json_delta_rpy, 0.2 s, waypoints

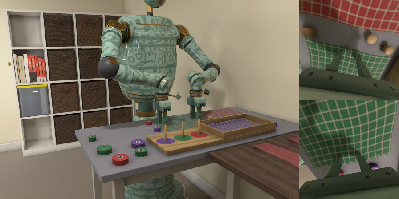R 296 -138 793, 0 -1 -100, 95 -31 0, 45. L 353 52 793, 0 -1 -100, 95 -30 0, 46. Base. Camera 1175 -952 1155, -75 63 -20, 64 76 -2

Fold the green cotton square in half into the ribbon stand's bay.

{"right": {"position": {"x": 1.1, "y": -0.4, "z": -2.5}, "rotation": {"roll": -0.1, "pitch": -0.2, "yaw": 0.0}}, "left": {"position": {"x": -0.5, "y": 0.8, "z": -2.4}, "rotation": {"roll": -0.1, "pitch": -0.2, "yaw": 0.1}, "grip": 0.41}, "base": {"forward": -0.1, "left": 0.0, "turn_left": 0.0}}
